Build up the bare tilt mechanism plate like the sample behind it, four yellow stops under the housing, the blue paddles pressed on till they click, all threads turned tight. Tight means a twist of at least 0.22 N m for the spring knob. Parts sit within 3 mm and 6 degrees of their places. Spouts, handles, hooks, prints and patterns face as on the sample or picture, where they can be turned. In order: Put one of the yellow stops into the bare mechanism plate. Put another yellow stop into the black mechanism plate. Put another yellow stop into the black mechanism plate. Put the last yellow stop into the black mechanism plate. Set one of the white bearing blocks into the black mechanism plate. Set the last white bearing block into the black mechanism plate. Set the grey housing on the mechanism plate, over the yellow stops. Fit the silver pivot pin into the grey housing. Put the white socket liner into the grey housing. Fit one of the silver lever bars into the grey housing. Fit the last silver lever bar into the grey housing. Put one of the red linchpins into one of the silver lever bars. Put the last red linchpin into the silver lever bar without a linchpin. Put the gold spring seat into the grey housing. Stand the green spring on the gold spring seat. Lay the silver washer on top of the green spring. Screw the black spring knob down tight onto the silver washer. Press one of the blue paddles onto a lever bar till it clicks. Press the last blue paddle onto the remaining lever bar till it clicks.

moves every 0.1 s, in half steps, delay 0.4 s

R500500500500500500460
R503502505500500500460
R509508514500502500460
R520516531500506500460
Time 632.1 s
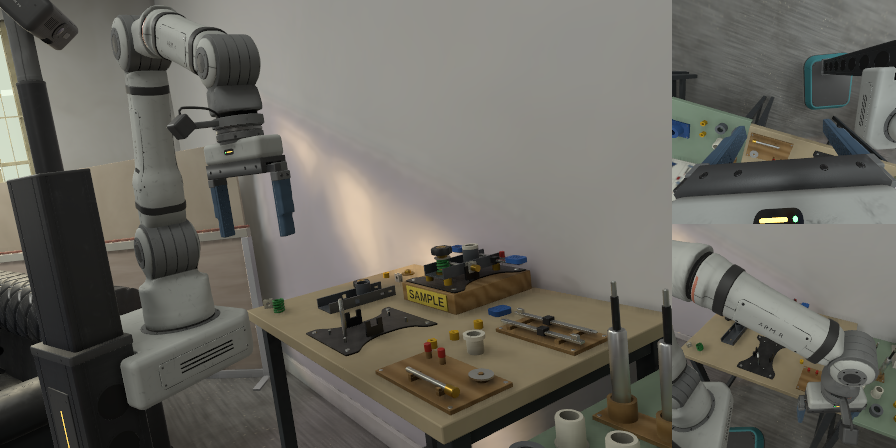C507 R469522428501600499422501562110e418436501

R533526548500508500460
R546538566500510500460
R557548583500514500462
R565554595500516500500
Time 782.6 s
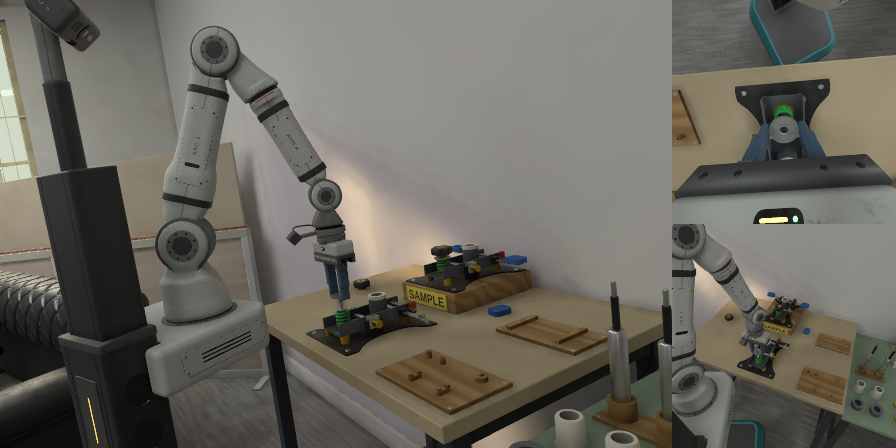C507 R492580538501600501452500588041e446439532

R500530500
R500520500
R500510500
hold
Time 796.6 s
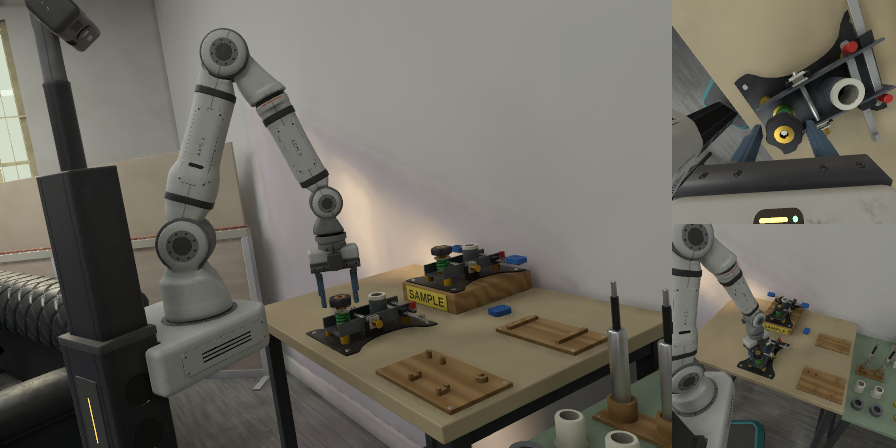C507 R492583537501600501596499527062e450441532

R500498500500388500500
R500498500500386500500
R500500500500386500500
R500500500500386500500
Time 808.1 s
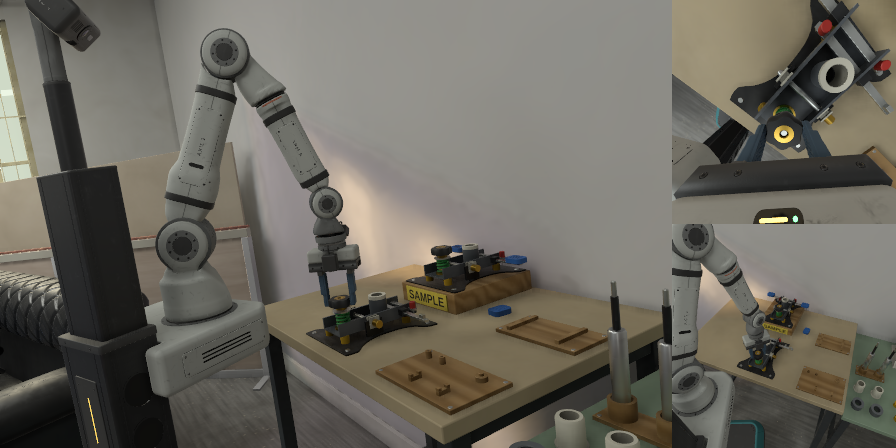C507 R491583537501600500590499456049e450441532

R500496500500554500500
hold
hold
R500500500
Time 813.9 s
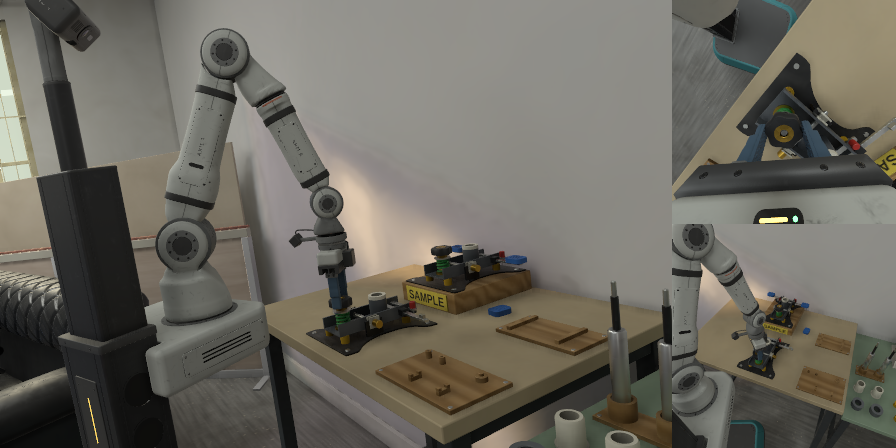C507 R491583537501600501545499589049e450441532

R500498500500614500500
R500498500500614500500
R500498500500614500500
R500498500500614500500
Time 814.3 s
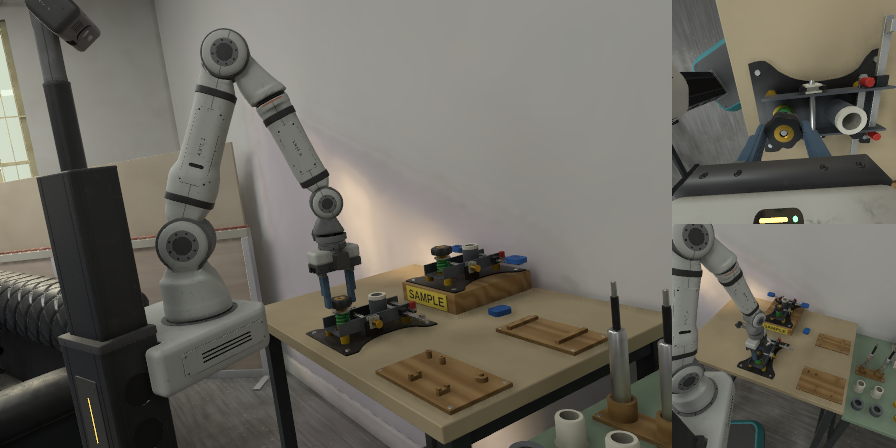C507 R491583537501600501596499527049e450441532

R500498500500614500500
R500498500500604500500
R500498500500588500513
R500498500500552500500
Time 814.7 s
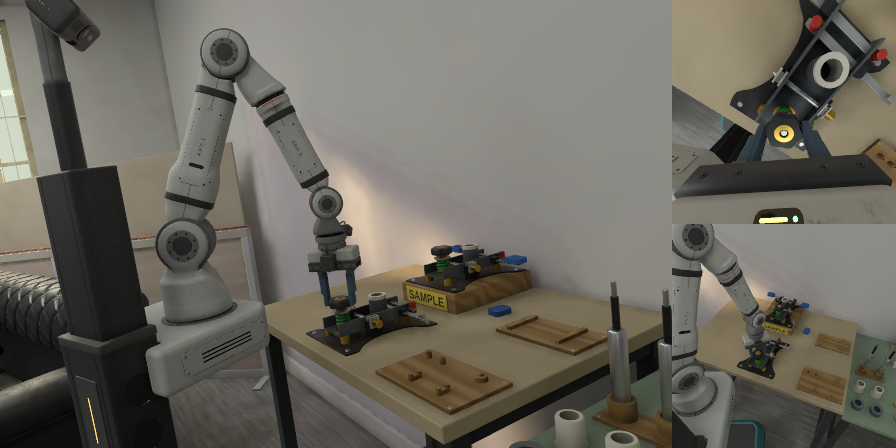C507 R491583537501600500590499457049e450441532

R500496500500520500500
R500498500
R500500500500494500500
R500500500500466500500
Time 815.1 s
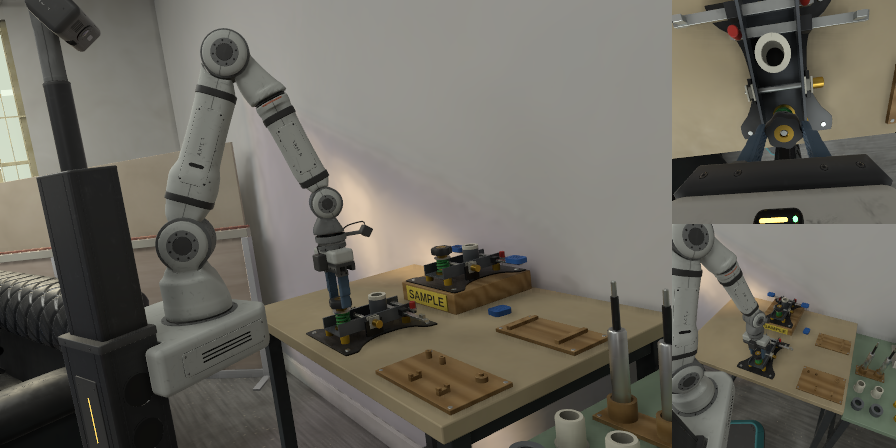C507 R491583537501600500532500405052e450441532

R500500500500436500500
R500500500500412500500
R500500500500400500500
R500500500500394500500
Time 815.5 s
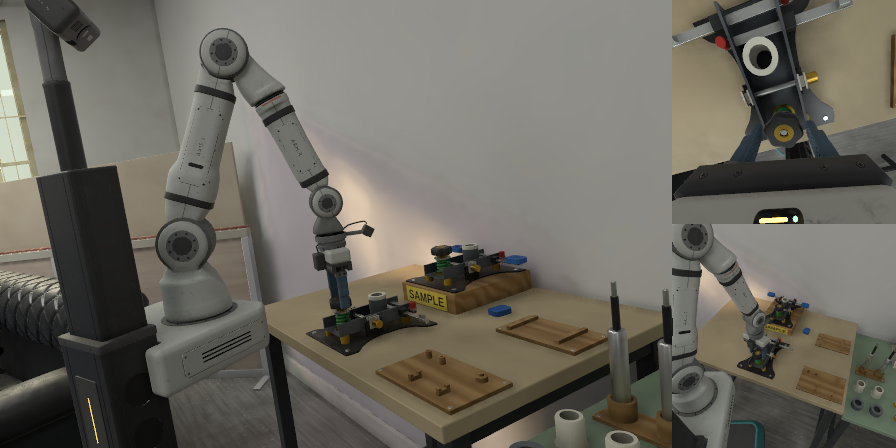C507 R491583537501600500532500405062e450441532

R500500500500392500500
R500500500500394500500
R500500500500394500500
R500500500500392500500
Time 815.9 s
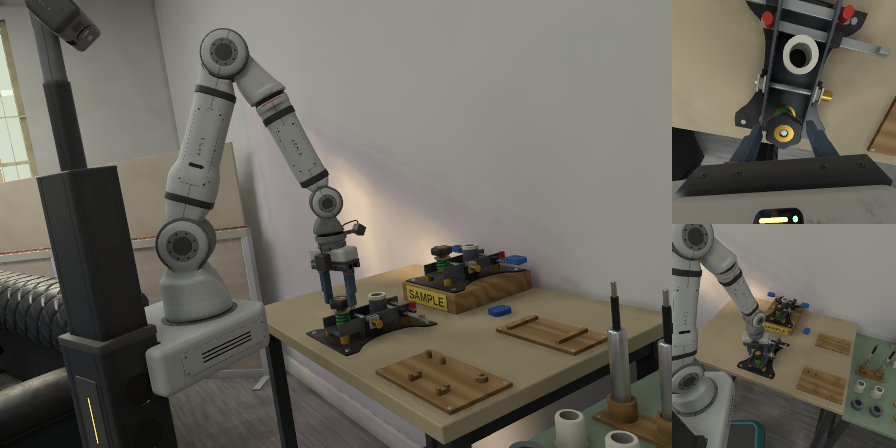C507 R492583537501600500583499444062e450441532

R500500500500392500500
R500498500500394500500
R500498500500394500500
R500500500500394500500
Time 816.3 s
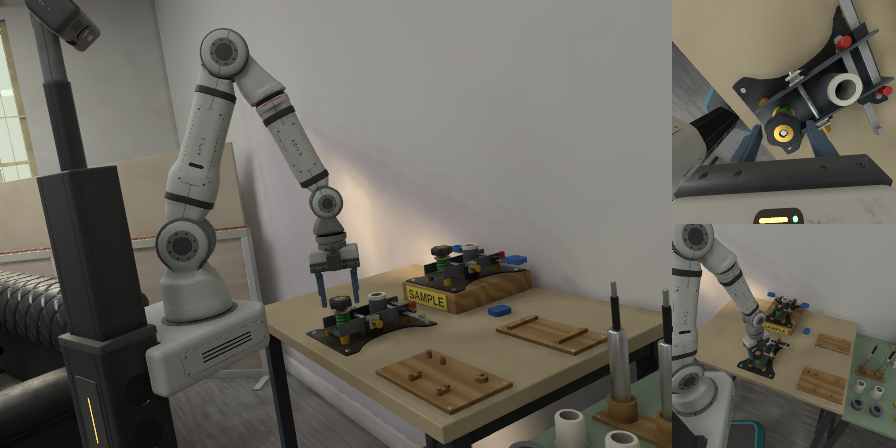C507 R491583537501600501598499518062e450441532

R500500500498392500500
R500500500498392500500
R500500500500394500500
R500500500500394500500
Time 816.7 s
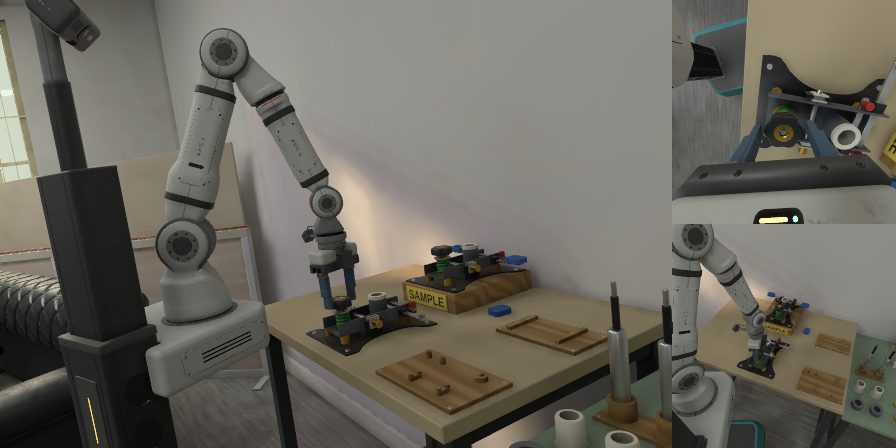C507 R491582537501600501557499582062e450441532

R500500500500394500500
R498498500500392500500
R500500500500392500500
R500500500500394500500
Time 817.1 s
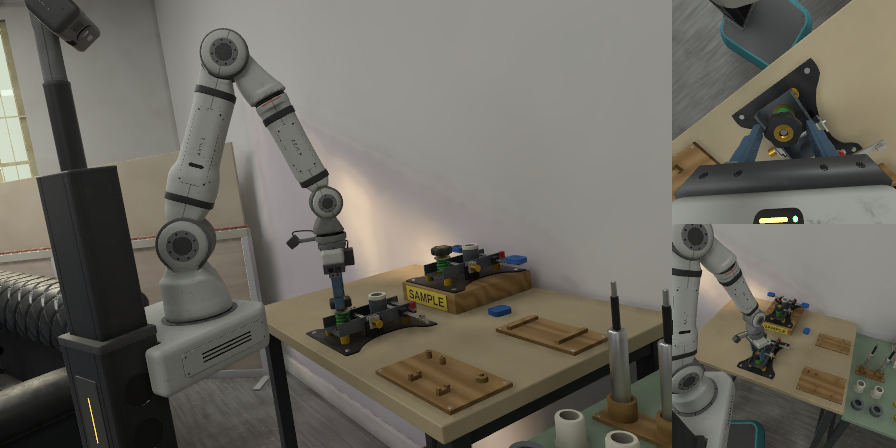C507 R491583537501600500493500600062e450441532

R500500500500394500500
R500498500500394500500
R500500498498392500500
R500500500498392500500
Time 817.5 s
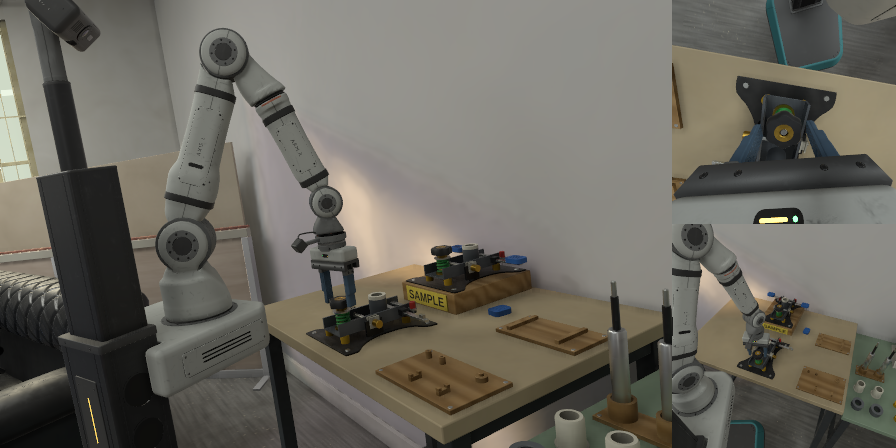C507 R491583537501600501419501559062e450441532

R500500500500394500500
R500500500500404500500
R500500500500420500460
R500500500500450500460
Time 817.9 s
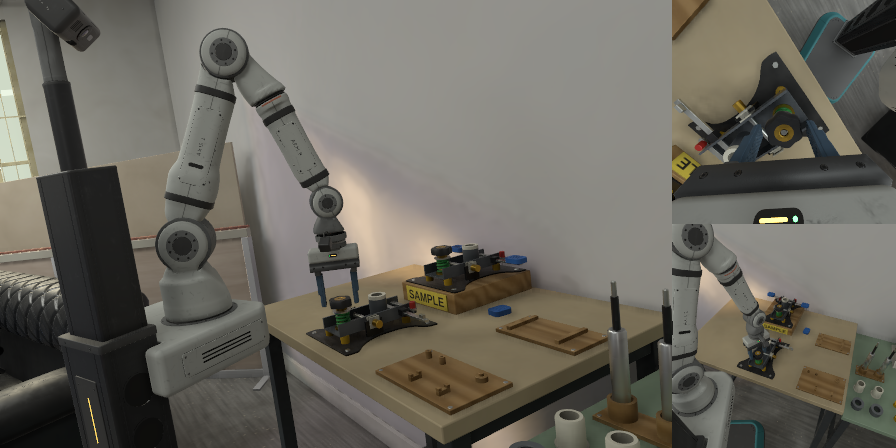C507 R491583537501600500401501485062e450441532

R500498500500482500460
R500498500500498500460
R500500500500500500460
R500500500500500500490
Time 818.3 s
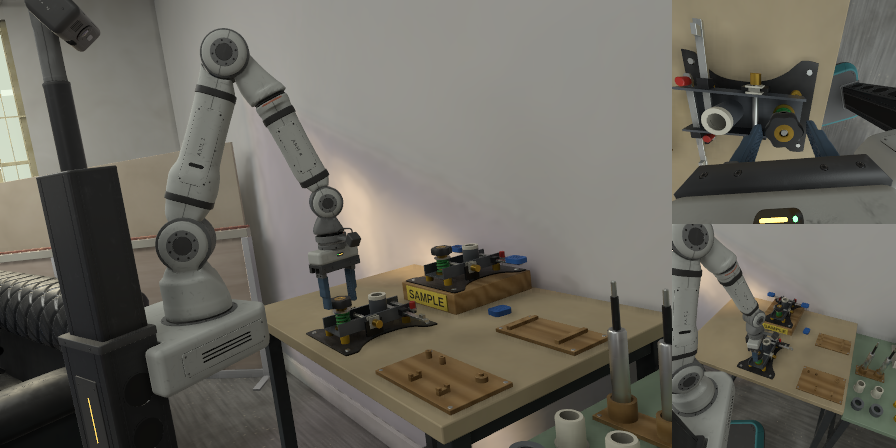C507 R491583537501600500430501429062e450441532

R500500500500500500490
R500500500500500500490
hold
hold
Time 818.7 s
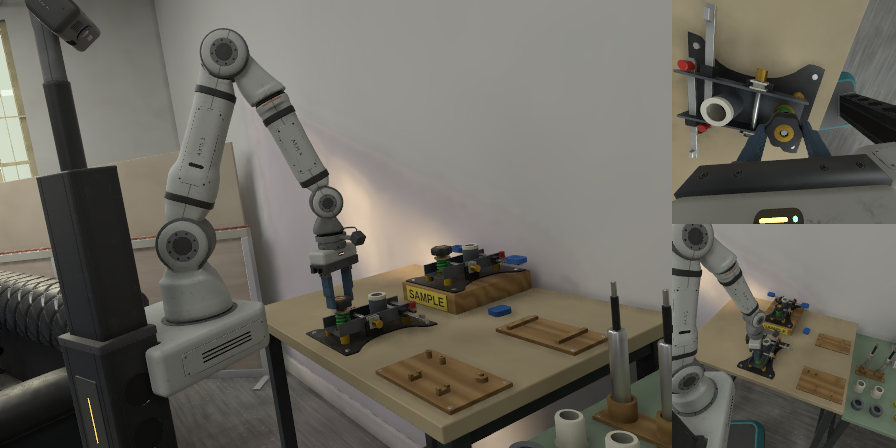C507 R491583537501600500432501426049e450441532

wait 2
R500500500500534500500
R500500500500568500500
R500500500500590500500
R500500500500600500500
R500500500500606500500
R500500500500606500500
R500500500500606498500
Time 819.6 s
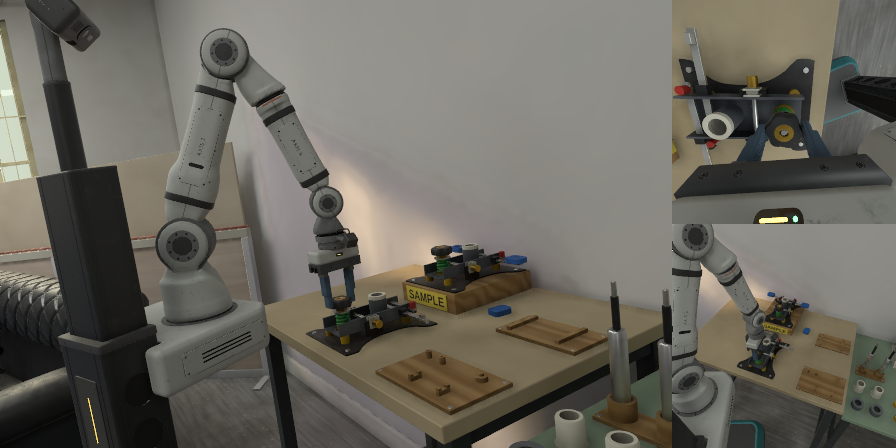C507 R491583537501600500409501459049e450441532

R500500500500606498500
R500500500500608500500
R500500500500608500500
R500498500500606500500
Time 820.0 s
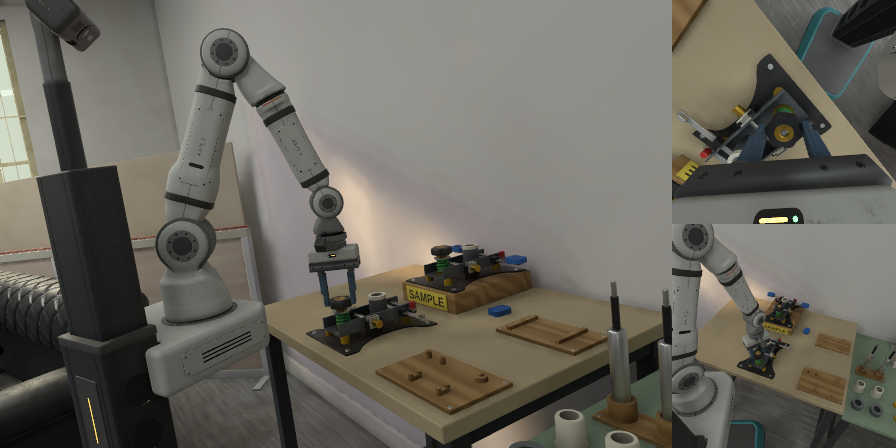C507 R491583537501600500403501524049e450441532

R500498500500606500500
R500498500500606500500
R500498500500606500500
R500498500500606500500
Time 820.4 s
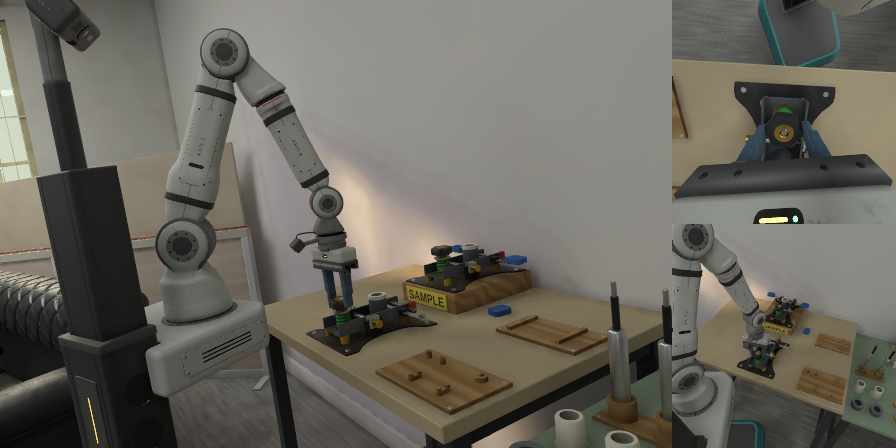C507 R491583537501600500456500590049e450441532

R500498500500608500500
R500498500500608500500
R500498500500606500500
R500498500500606500500
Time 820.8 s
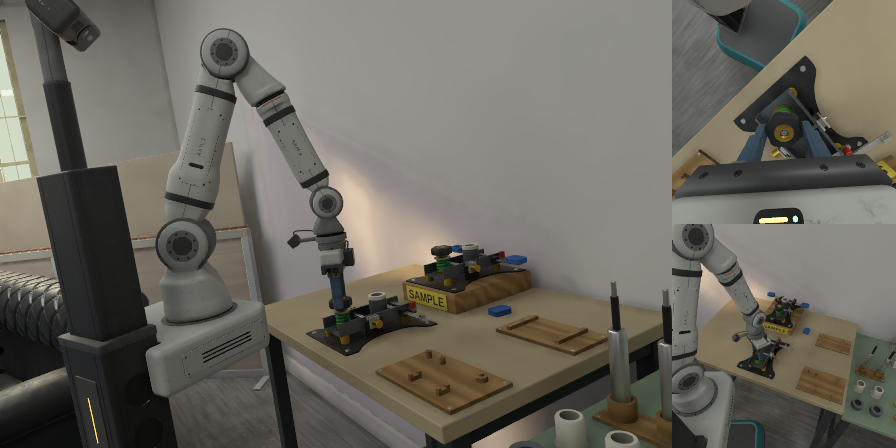C507 R491583537501600500531499595049e450441532

R500498500500606500500
R500498500500606500500
R500498500500608500500
R500498500500608500500
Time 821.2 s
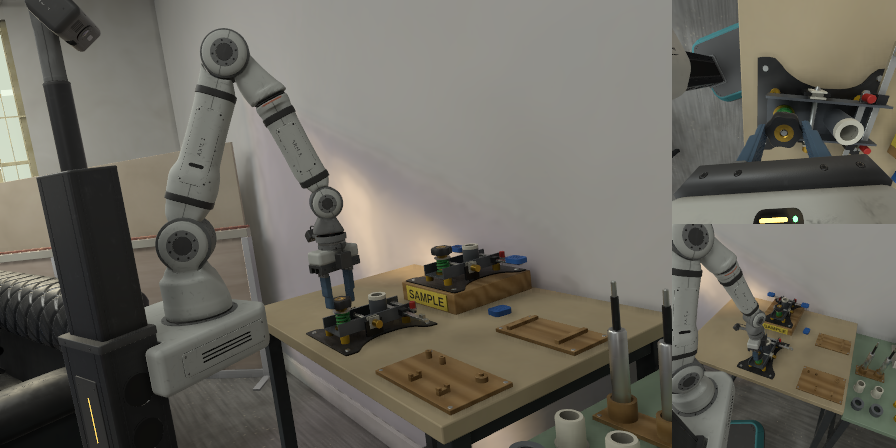C507 R491583537501600500589499546049e450441532

R500498500500604500500
R500498500500596500500
R500498500500582500500
R500498500500552500500
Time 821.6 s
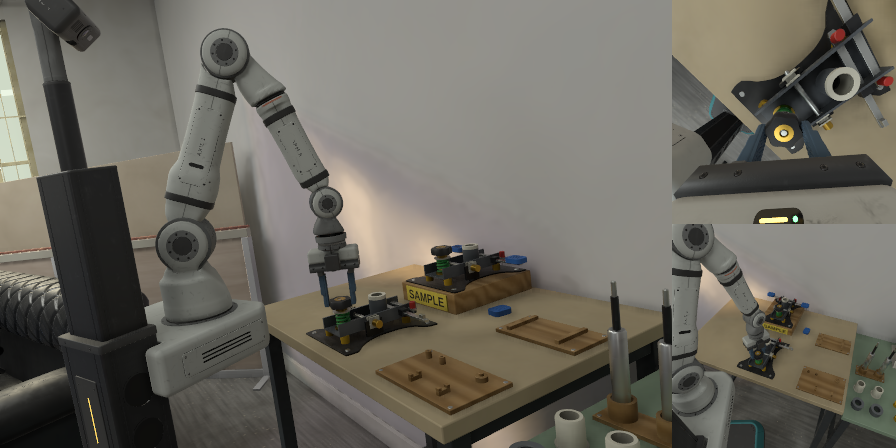C507 R491583537501600500596499471049e450441532

hold
hold
hold
R500498500500506500510
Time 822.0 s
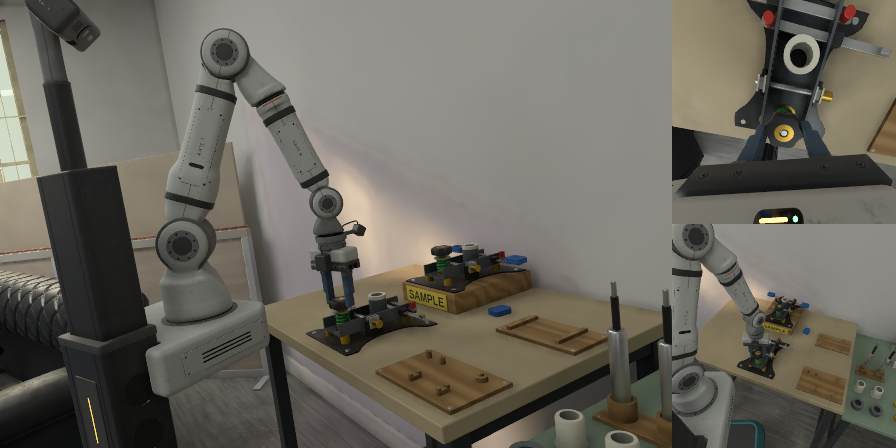C507 R491583537501600500568499427049e450441532

hold
hold
hold
R500494500
R500484500
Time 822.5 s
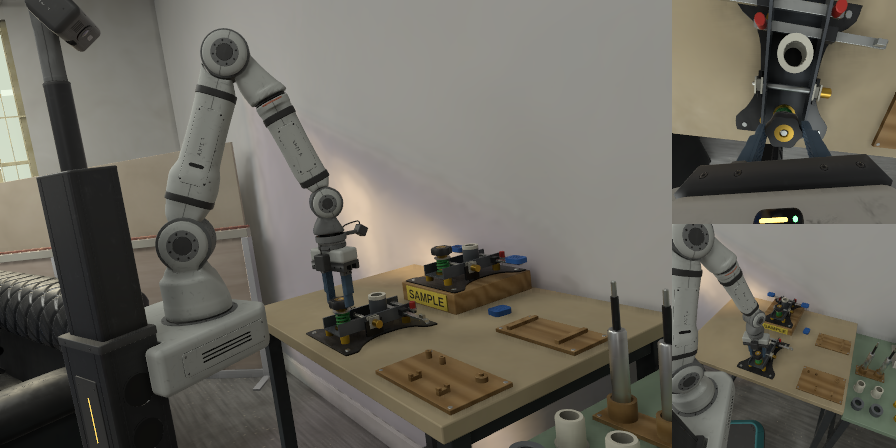C507 R491583537501600500565500424053e450441532

R500472500500498500500
R500462502500496500500
R506466509500490500492
R513480519500480500500
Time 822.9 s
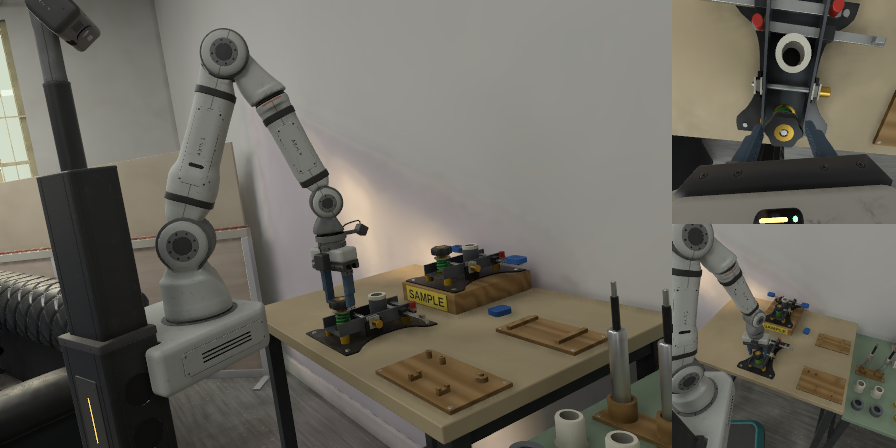C507 R492582537501600500564499423059e448440532

R520494531500466500500
R526500544500450500500
R532504553500440500500
R537504560500432500500
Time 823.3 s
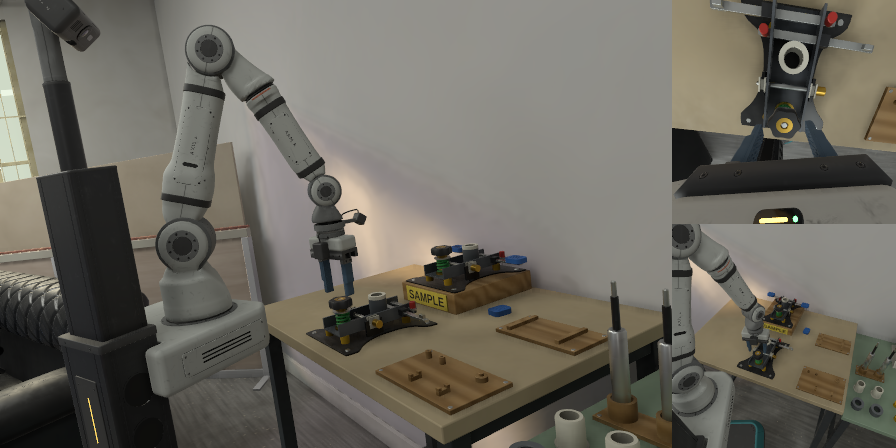C507 R492575539501600500568499427059e442438532

R538504563500430500500
R538502563500428500500
R536504562502428500500
R538504563502428500500
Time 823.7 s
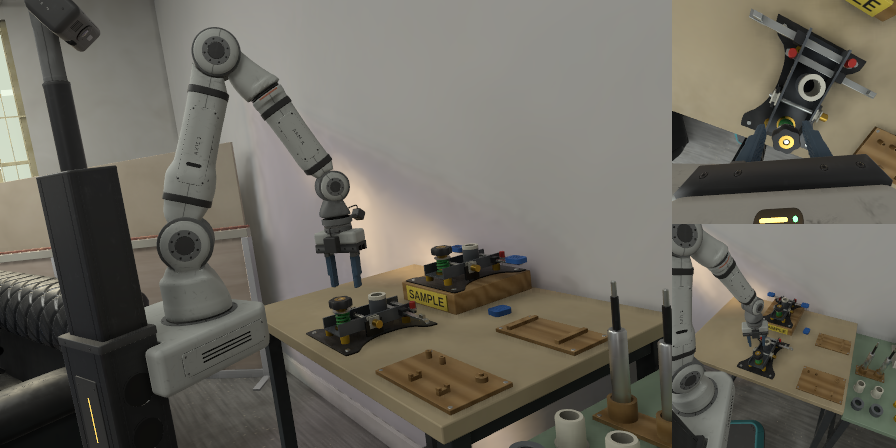C507 R498575548501600500590499457051e447440537

R538504563500430500500
R538502563500430500500
R539502561500428500500
R539504561502428500500
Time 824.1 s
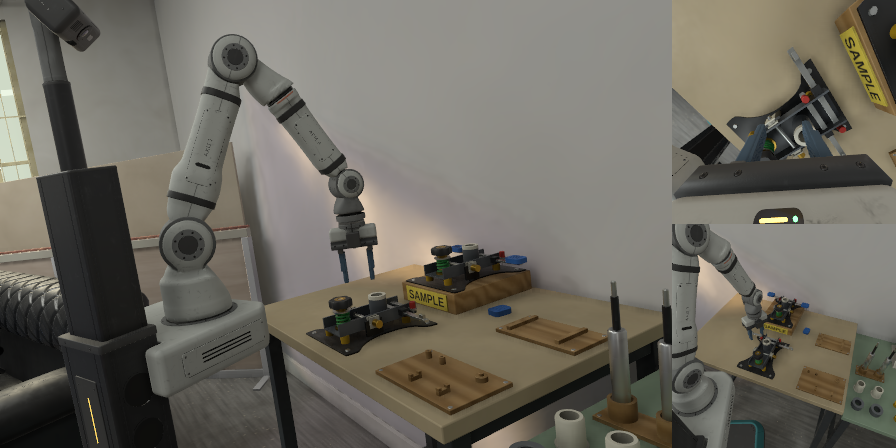C507 R506576562501600501600499508051e454444543

R538504563502428500500
R538504563500428500500
R538502563500428500500
R538502563500430500500
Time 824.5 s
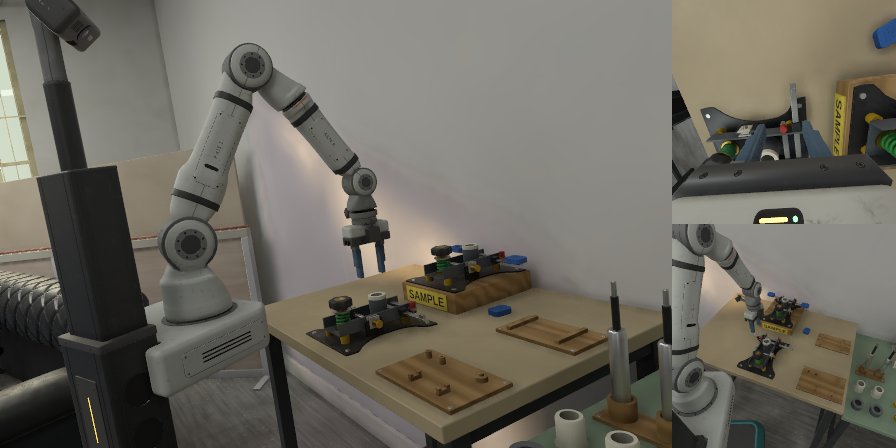C507 R513576573501600500586499551051e458447548

R538504563502430498500
R538504563502428498500
R538502563500428500500
R539502561500428500500
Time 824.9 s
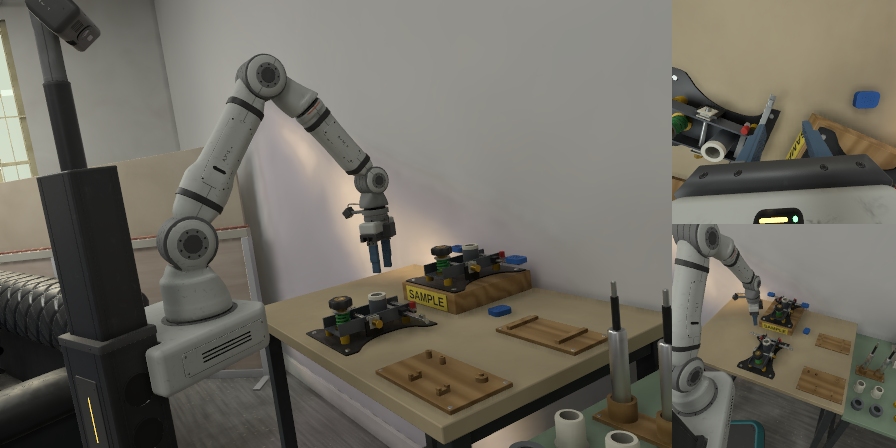C507 R522577588500600500543500590051e465453557

R538504563500428500500
R536504562500428500500
R537506560500430498500
R537508559502432498500
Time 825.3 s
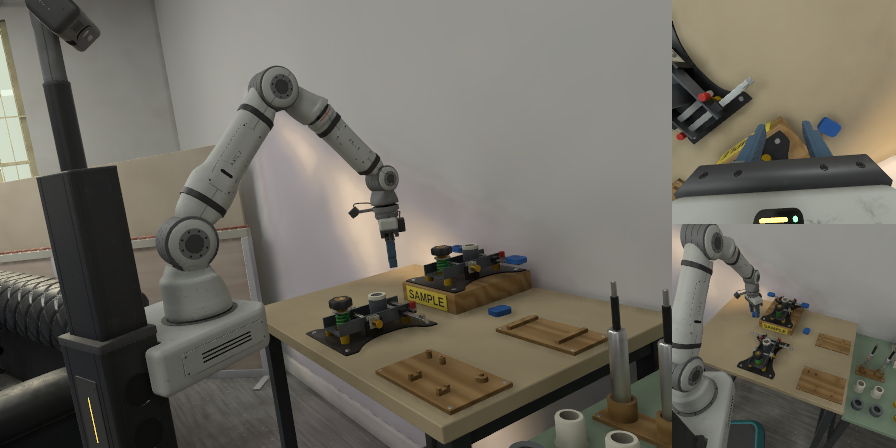C507 R529578600501600501499499600051e469458563

R532520551502440500500
R526538542500452500500
R516552530500466500500
R511556518500480498500
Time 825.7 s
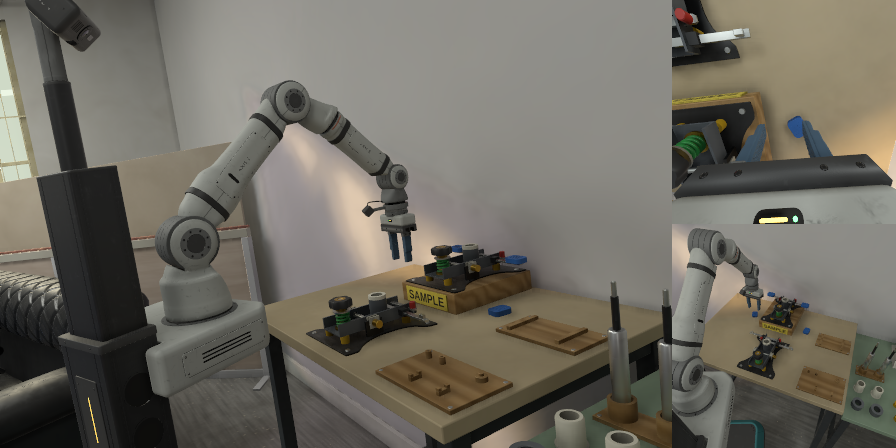C507 R538579615501600501444500583051e476468571

R507548507500490498500
R502536502
R500520500
hold
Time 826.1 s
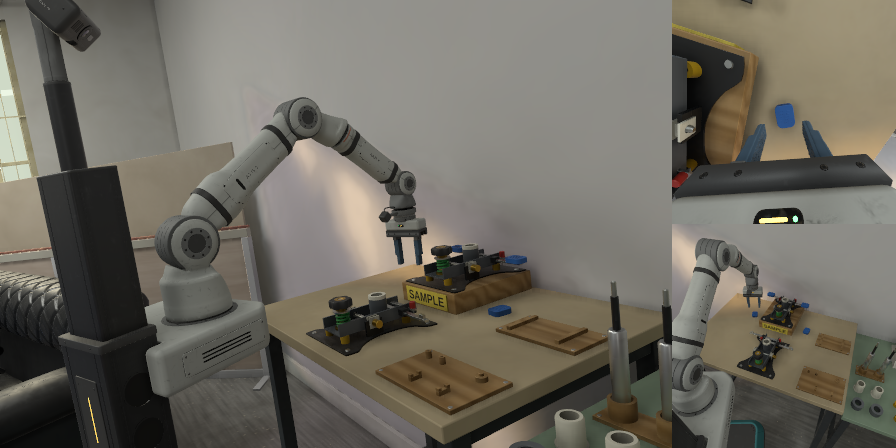C507 R543587623500600501421500561051e481478577

hold
R500500498
hold
hold
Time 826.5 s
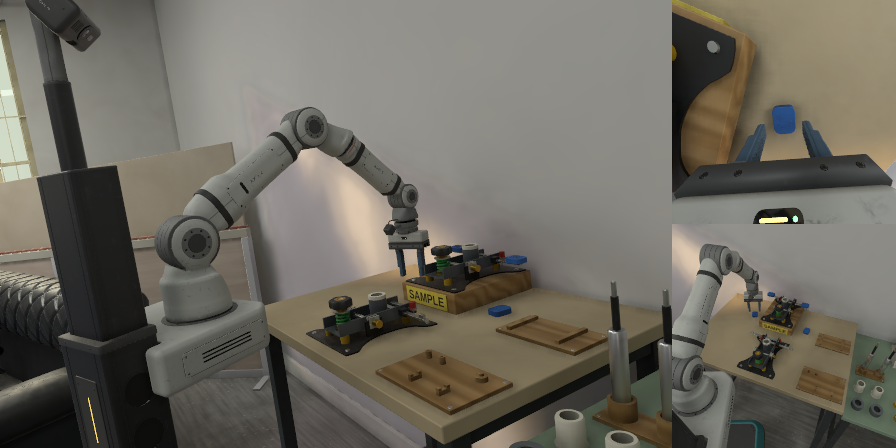C507 R543594624501600501419500558051e482481578

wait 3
R498506500
R496516499
R496528499
R498534500
R500530500
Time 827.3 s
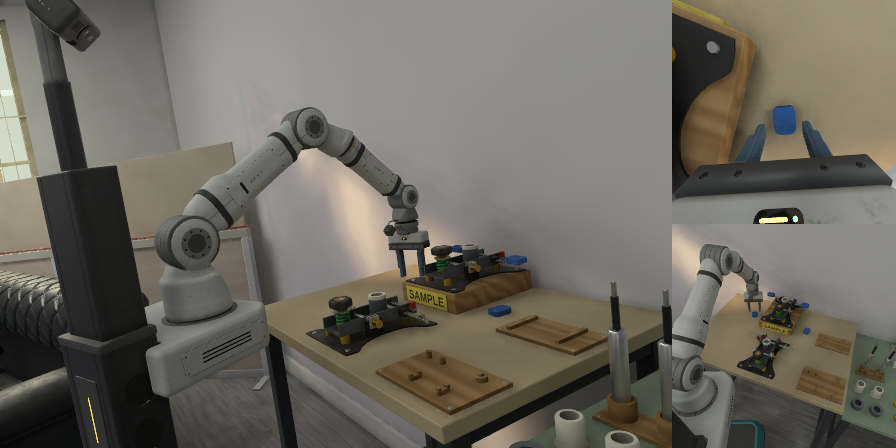C507 R543594623501600501419500559051e482481578

R502518500502500500460
R500508500502500500460
R500502498500500500460
R498500500500500500461
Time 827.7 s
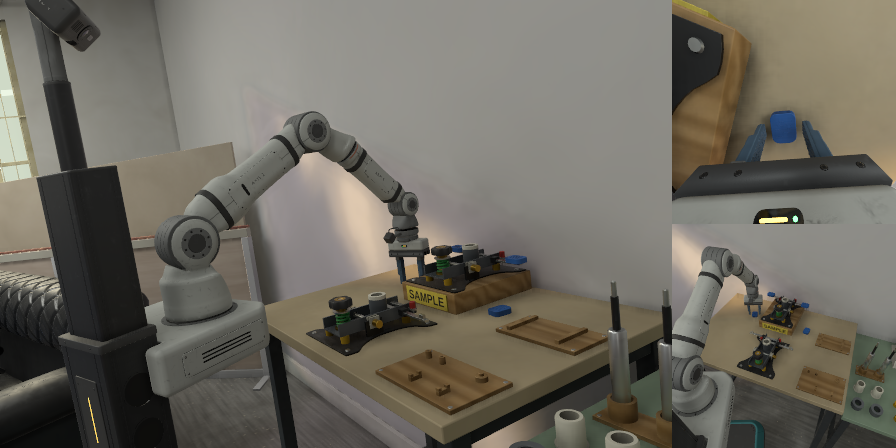C507 R543601623501600501419500559051e484485580

hold
R500500500
R500498498
R500490498
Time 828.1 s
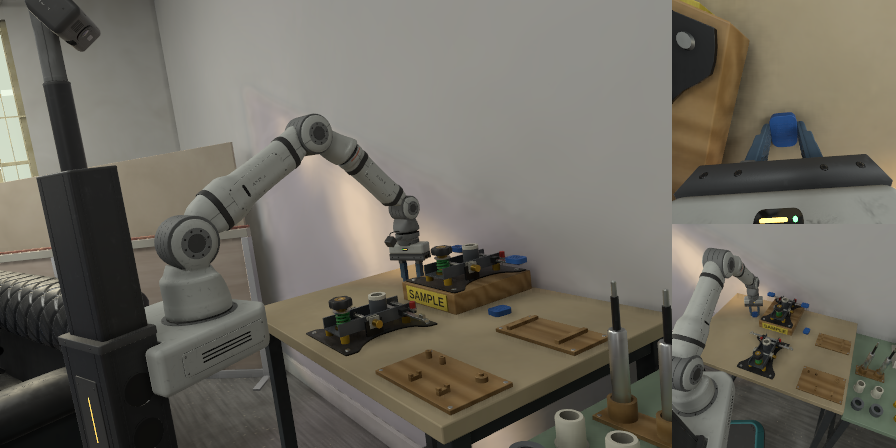C507 R543602623501600501419500559035e484485580

R500476498
R496456497500496500500
R491440492498492500500
R482432478498482500500
R471436462500470500500
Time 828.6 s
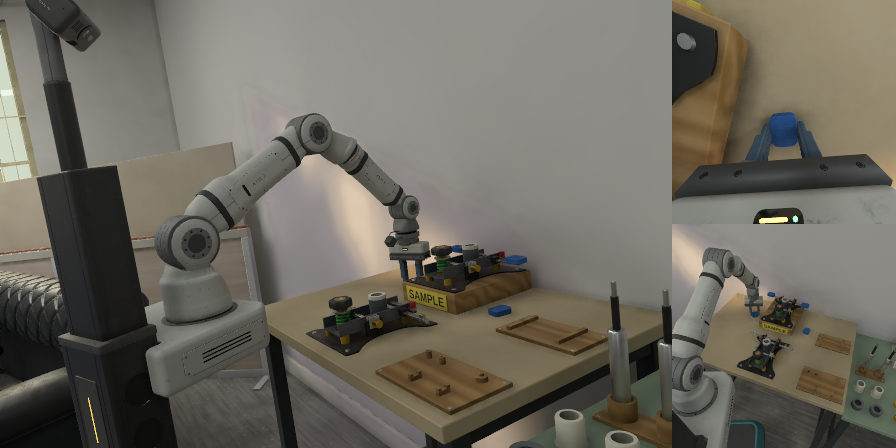C507 R543601623501600501419500559035e484484579

R457452442500454502500
R443468427500442502500
R433478417498434500500
R430482410498430500500
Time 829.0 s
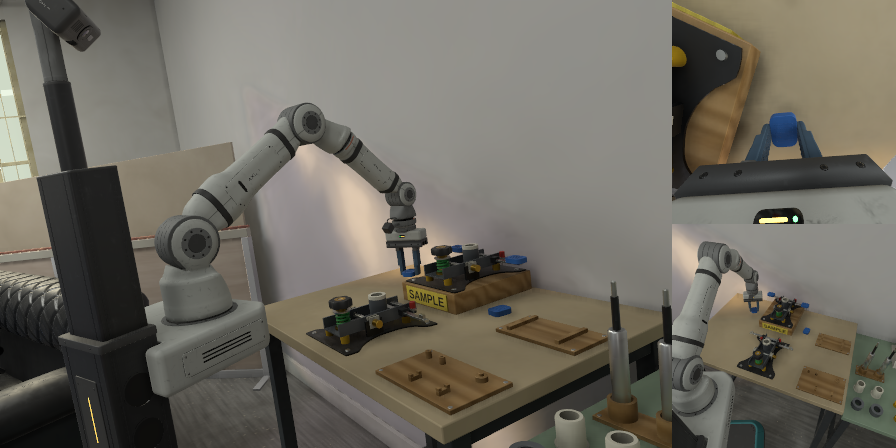C507 R540588620501600501414500551035e478473574

R430486410498428502500
R435488416498430502500
R445496428498440500500
R455508442498452500500
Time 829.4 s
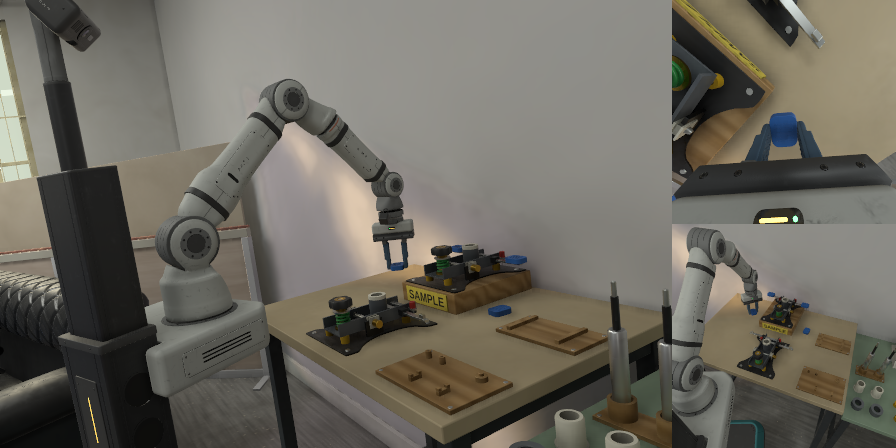C507 R528582604501600501401501510035e469459564

R469526459500468502500
R480538476500480502500
R490538488500490500500
R497528495
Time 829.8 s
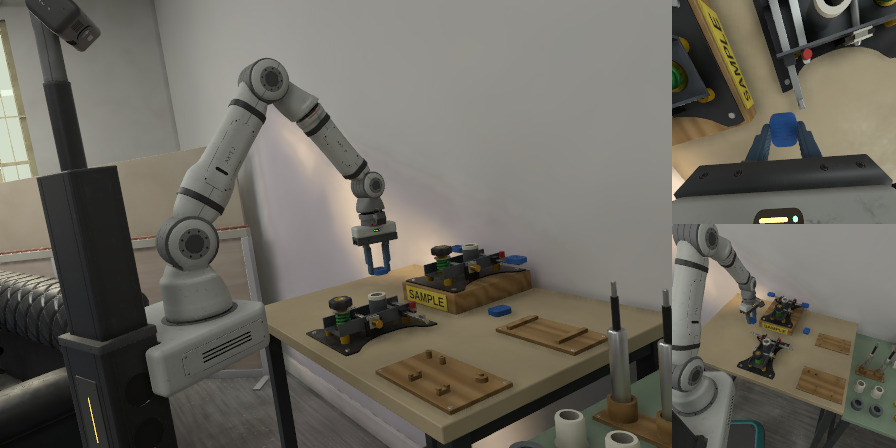C507 R516581588502600500407501464035e462451556

R500514500
R500504500
hold
hold
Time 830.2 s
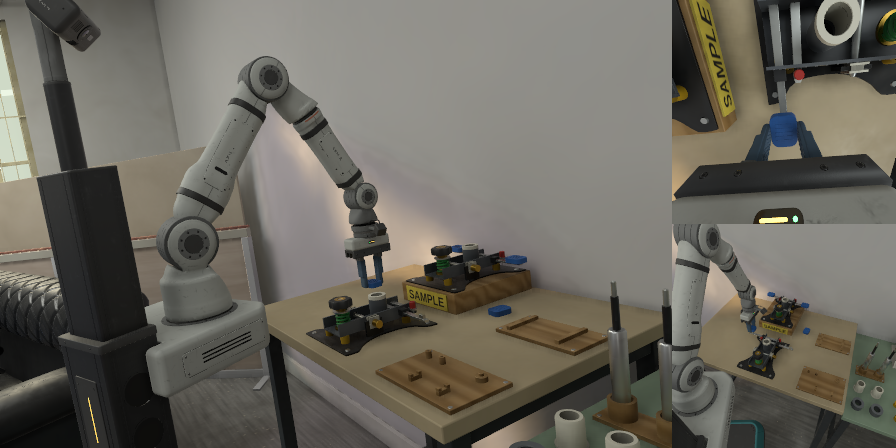C507 R512587583501600500412501452035e465453557

R500506500
R500514500
R500516500
R500516500
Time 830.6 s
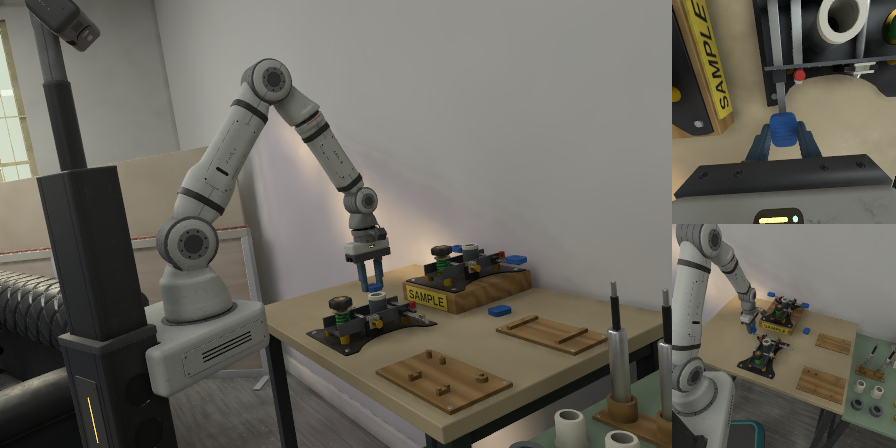C507 R512589583501600500412501452035e466454557

R500518500
R500522500
R500522500
R500528500
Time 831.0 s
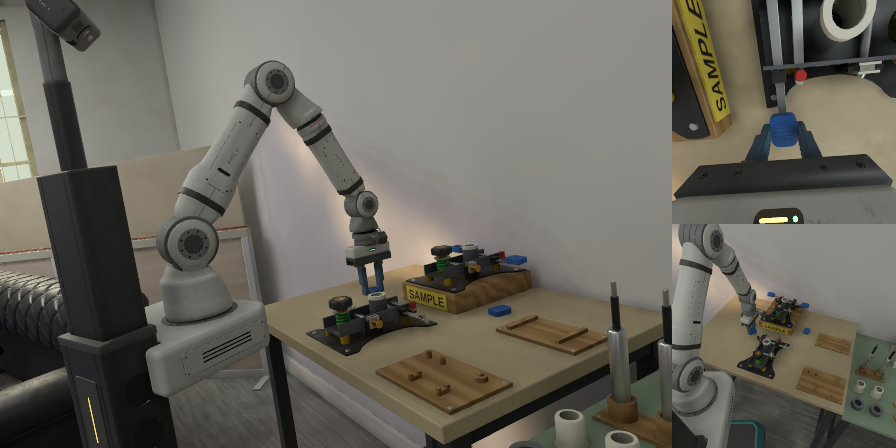C507 R512592583501600500412501452035e468455558

hold
hold
hold
R500518498
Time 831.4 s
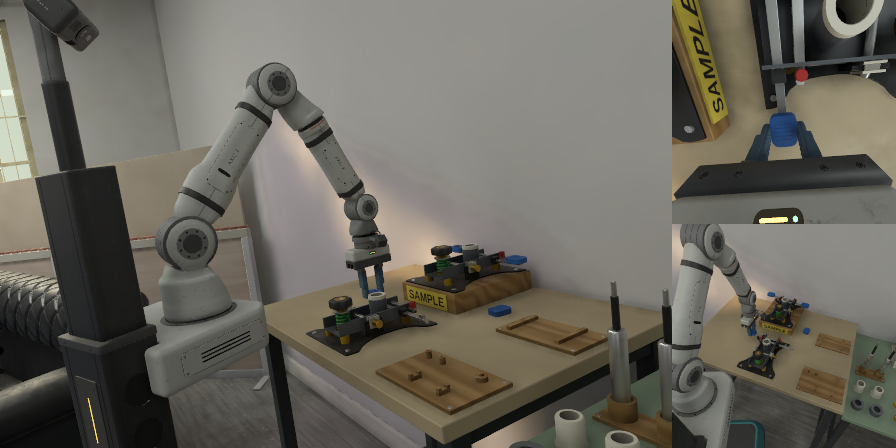C507 R512593583501600500412501452035e469456559

R500508498
R500498498
R500490498
R500490500
R500492500
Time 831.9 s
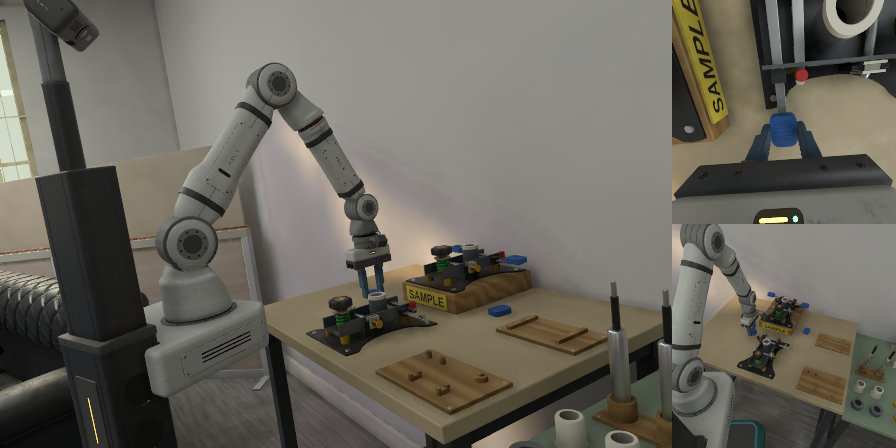C507 R512593583501600500412501452035e468456559

hold
hold
R500500498
R500504498
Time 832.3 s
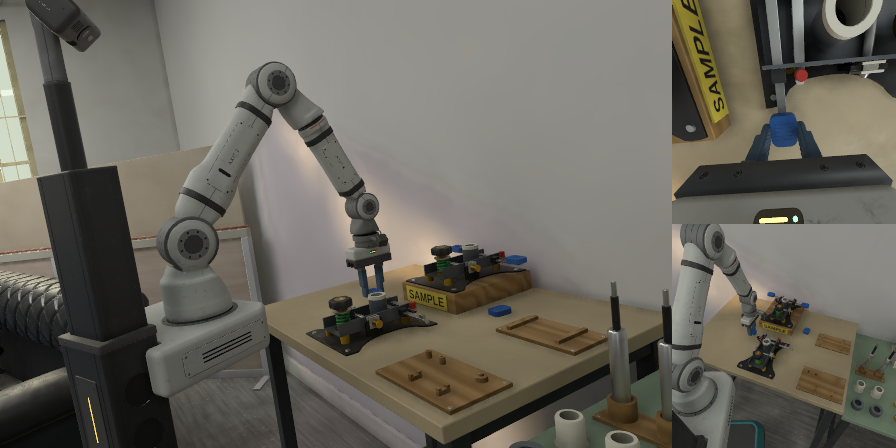C507 R512592583500600501412501452035e468456558

hold
R498502498500502500510
R498502498500502500509
hold
hold
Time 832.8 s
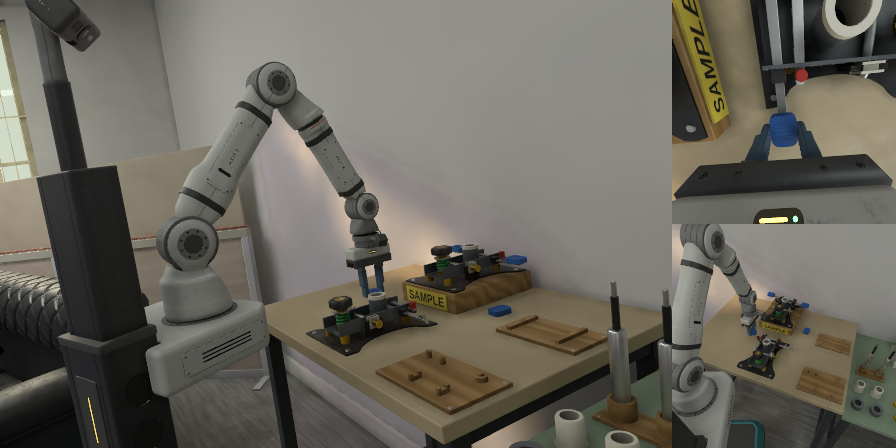C507 R512593583501600500412501452035e468456559

R500498500
R500490500
R500478500
R505470497500504500500
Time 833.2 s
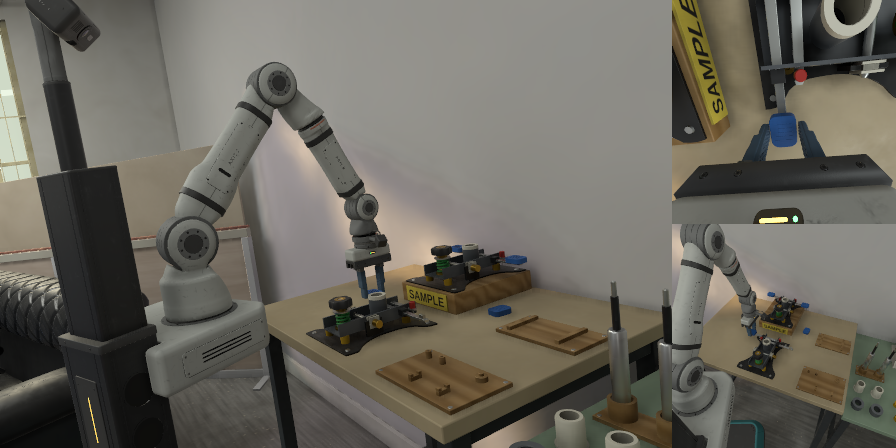C507 R512593583501600500412501453044e468456559

R510466490500508500508
R523474476500520500500
R538486465500534500500
R555492450500550500500
